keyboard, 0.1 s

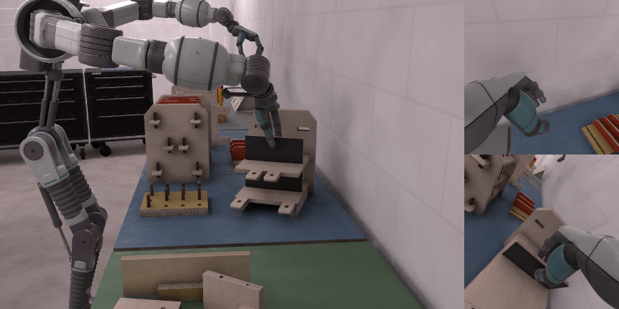R 125 352 1452, 22 97 -2, 27 -4 96, 20, tips 21 38 154, 33 78 155, 9 78 155. L 85 150 2380, 3 88 -47, -100 1 -5, 42, tips 21 -27 153, 34 -89 154, 9 -89 154. Base. Camera 565, 0 26 96, 100 1 0

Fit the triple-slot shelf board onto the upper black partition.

R> r9
